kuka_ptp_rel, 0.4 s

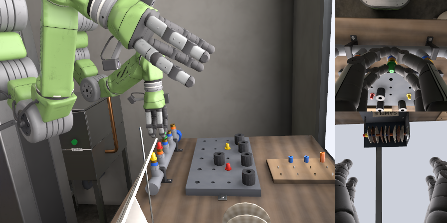R joints 30 -2 50 103 67 -123 -62, 568 -362 368, 82 0 -57, 0 100 0, 126, tips 18 -74 147, 18 74 147, -18 74 147, -18 -74 147. L joints -25 -30 61 86 111 158 47, 373 60 98, 0 0 -100, -1 100 0, 0, tips 18 5 146, 18 -8 146, -18 -11 147, -18 14 147. Torso joints 733. Base. Camera 613 -794 409, -22 94 -26, 97 20 -10

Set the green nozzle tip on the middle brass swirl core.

R: PTP_REL {A1 -0.01, A2 -0.09, A3 -0.28, A4 0.14, A5 -0.21, A6 0.32, A7 -0.28}
L: PTP_REL {A1 0.04, A2 -0.61, A3 -0.03, A4 -0.62, A5 3.24, A6 -3.67, A7 3.20}
SET_torso({t1 1.6})
